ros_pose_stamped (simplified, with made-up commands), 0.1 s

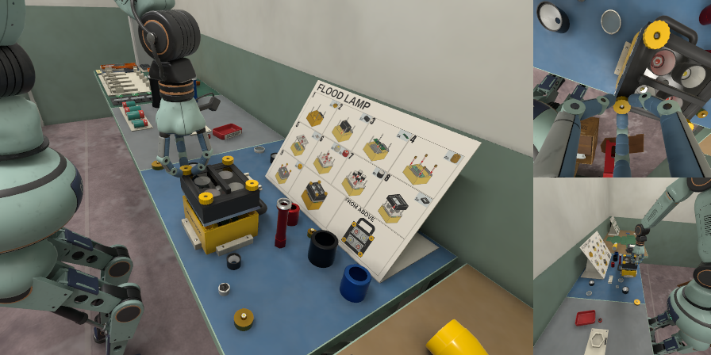R 270 -286 138, 0 0 -100, -14 -99 -1, 22, tips 0 -19 146, 16 9 146, -16 10 146. Base. Camera 124 -820 459, 46 71 -53, 85 -52 5
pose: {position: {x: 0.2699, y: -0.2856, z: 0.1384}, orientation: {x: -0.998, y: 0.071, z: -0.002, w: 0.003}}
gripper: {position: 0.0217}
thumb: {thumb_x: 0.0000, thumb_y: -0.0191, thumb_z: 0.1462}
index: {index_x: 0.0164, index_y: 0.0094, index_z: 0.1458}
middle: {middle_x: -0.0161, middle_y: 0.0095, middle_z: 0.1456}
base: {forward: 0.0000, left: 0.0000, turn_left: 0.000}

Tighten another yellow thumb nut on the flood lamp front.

pose: {position: {x: 0.2700, y: -0.2857, z: 0.1390}, orientation: {x: -0.998, y: 0.071, z: -0.002, w: 0.003}}
gripper: {position: 0.0057}
thumb: {thumb_x: 0.0000, thumb_y: -0.0057, thumb_z: 0.1396}
index: {index_x: -0.0001, index_y: -0.0001, index_z: 0.1362}
middle: {middle_x: -0.0006, middle_y: 0.0001, middle_z: 0.1360}
base: {forward: 0.0000, left: -0.0001, turn_left: 0.000}
